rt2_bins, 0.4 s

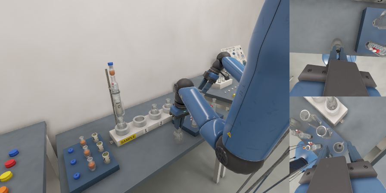R 524 -292 185, 32 38 -87, 76 -64 0, 61. L 443 40 104, 17 -3 -98, -17 -99 0, 12. Camera 41 509 533, 76 -53 -39, -60 -80 -9

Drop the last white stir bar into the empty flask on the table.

0 128 128 128 128 128 128 91 128 128 128 128 128 128 183
